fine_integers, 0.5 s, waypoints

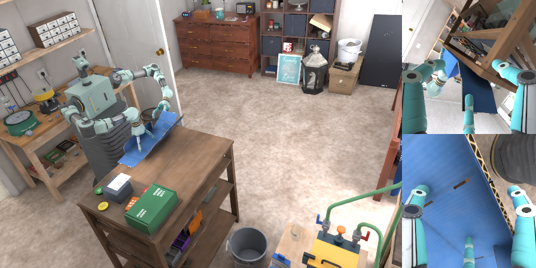R 499 -72 853, 3 0 -100, -52 85 -1, 142, tips 0 -83 147, 70 41 147, -71 41 147. L 421 228 847, 34 -90 -29, 33 40 -85, 92, tips 0 54 147, 47 -27 147, -46 -26 147. Base. Camera 1804 -1105 2053, -49 63 -60, 84 53 -13
49930,-7204,85349,-8464,29985,-61,14210,0,-8254,14656,6959,4053,14706,-7097,4100,14691,42051,22789,84703,1179,21994,-14920,9212,0,5421,14692,4728,-2740,14663,-4636,-2634,14700,0,0,0

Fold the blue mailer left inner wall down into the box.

49763,-7175,84563,-8562,30221,34,13264,0,-7625,14887,6870,3994,14781,-6654,4120,14792,43903,20356,91080,1644,26004,-14483,9306,0,5415,14694,4763,-2710,14693,-4719,-2787,14647,-2,1,5
